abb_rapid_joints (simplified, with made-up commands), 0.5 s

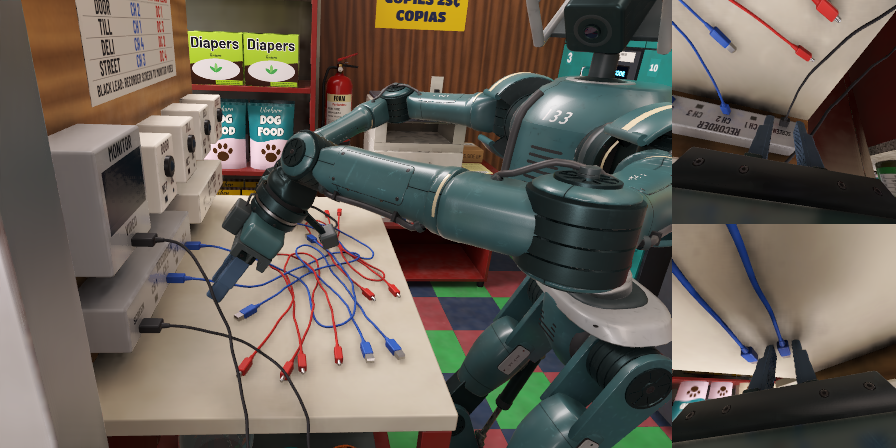R joints 88 50 -107 84 -126 64 -94, 606 -382 16, 45 -35 -82, 61 79 0, 23. L joints 94 43 -94 94 -115 67 -124, 614 207 135, 57 -2 -82, 1 100 -1, 29. Torso joints 400. Base. Camera 509 766 456, -7 -92 -38, -100 7 4
T_ROB_R: MoveAbsJ [88.1,49.5,-107.2,83.7,-126.3,64.5,-93.6], v10, fine, tool0;
T_ROB_R: g_MoveTo 23.0;
T_ROB_L: MoveAbsJ [94.4,43.5,-94.1,93.8,-114.8,66.5,-123.8], v10, fine, tool0;
T_ROB_L: g_MoveTo 28.7;
Set_torso [399.7];
Set_base [0.0,0.0,0.0];

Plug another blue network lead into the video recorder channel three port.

T_ROB_R: MoveAbsJ [88.1,49.5,-107.2,83.6,-126.2,64.5,-93.7], v10, fine, tool0;
T_ROB_R: g_MoveTo 0.0;
T_ROB_L: MoveAbsJ [94.4,43.4,-94.1,93.7,-114.7,66.5,-123.9], v10, fine, tool0;
